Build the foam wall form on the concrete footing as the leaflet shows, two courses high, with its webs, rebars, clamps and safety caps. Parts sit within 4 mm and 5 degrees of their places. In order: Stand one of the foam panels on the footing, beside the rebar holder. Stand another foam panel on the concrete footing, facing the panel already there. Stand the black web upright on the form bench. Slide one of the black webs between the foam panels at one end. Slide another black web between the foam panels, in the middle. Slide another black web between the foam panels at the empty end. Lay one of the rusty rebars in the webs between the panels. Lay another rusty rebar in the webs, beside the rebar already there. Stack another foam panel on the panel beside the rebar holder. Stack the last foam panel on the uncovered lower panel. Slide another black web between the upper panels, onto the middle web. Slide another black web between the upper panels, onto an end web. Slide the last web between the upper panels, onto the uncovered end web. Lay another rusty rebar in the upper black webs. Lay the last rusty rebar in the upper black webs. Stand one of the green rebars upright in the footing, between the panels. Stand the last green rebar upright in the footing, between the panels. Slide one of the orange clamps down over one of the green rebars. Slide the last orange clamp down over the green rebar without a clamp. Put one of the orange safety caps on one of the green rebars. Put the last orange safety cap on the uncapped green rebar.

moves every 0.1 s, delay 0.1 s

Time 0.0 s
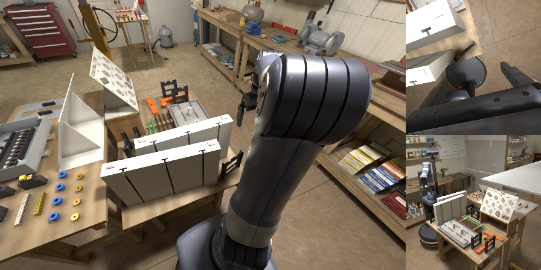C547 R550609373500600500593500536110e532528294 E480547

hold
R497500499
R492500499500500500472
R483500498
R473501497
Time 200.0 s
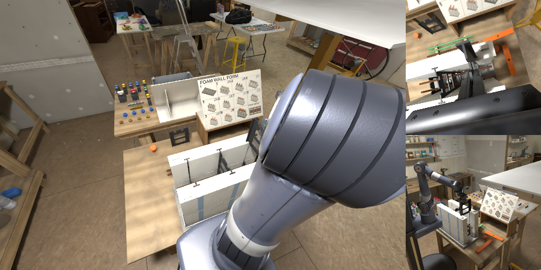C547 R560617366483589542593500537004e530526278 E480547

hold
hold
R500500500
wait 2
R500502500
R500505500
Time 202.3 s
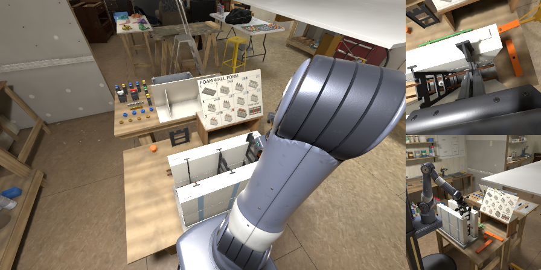C547 R560640366483589542593500537004e538528290 E480547

R500513500
R500517500
R500519500
R500518500
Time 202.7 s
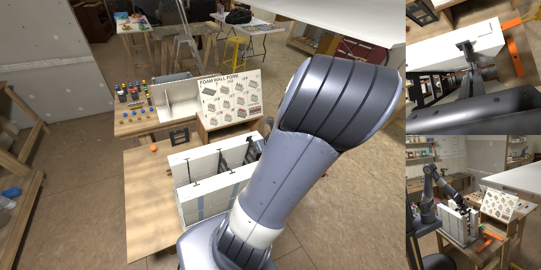C547 R560647366483589542593500537004e541529296 E480547

R500515500
R499509500
R499505499
R500502499
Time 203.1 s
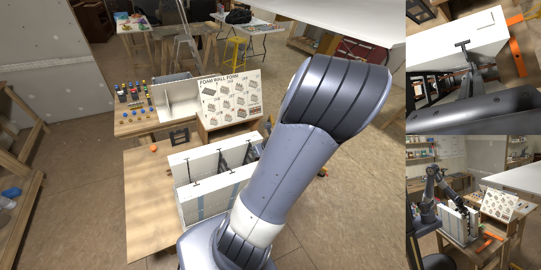C547 R560652366483589542593500537004e544531299 E480547

R500502500500500500525
hold
hold
hold
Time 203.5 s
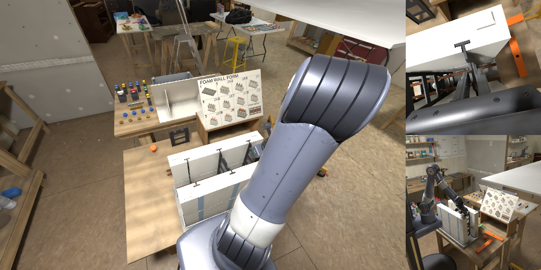C547 R560652366483589542593500537026e544531300 E480547

hold
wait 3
R500493499
R500486499
R500479500
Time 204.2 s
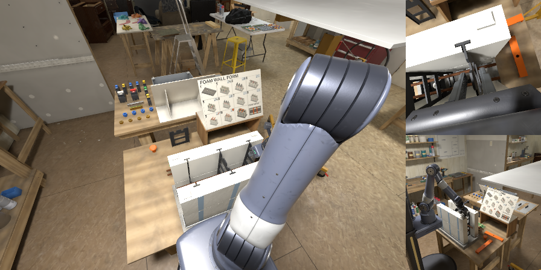C547 R560650365483589542593500537029e542530297 E480547

R499476500499500500500
R494474500
R487476501499500499503
R474480503498500499500
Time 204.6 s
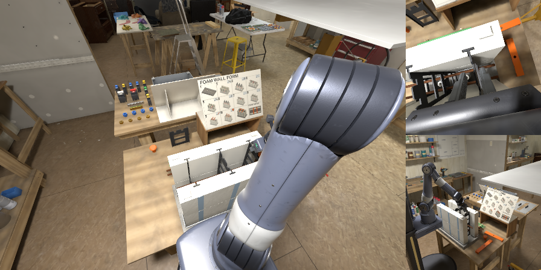C547 R559641366483589541593500537029e538528291 E480547

R462484504497500499500
R455490505497500499500
R450495505497500500500
R448499505497500500500
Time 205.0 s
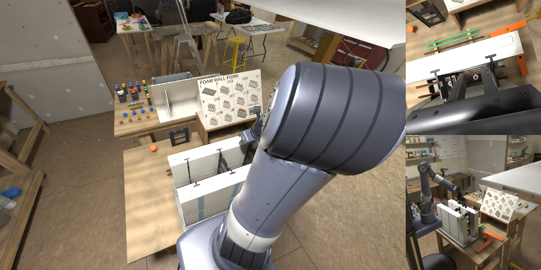C547 R541634368485592538593500537032e530526283 E480547

R448501505497499499500
R447503505497499499500
R447505505496500499500
R448506505496500499500
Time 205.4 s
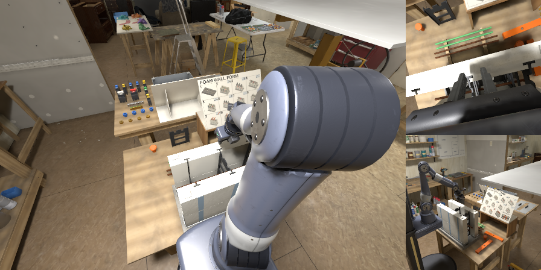C547 R518635369487594533593499538032e527526285 E480547

R448506505496500500500
R448507505496500500500
R448508505495500499500
R448509505495499499500
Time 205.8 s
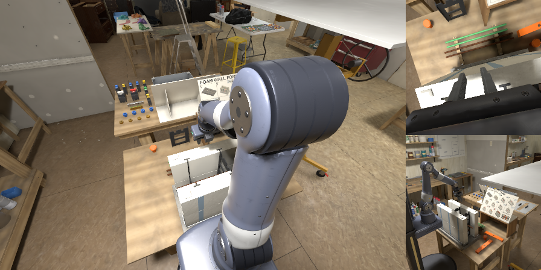C547 R495637371490596527593499537032e521528294 E480547

R448509505496499499500
R449509505496500499500
R449510505495500499500
R449510505495500499500
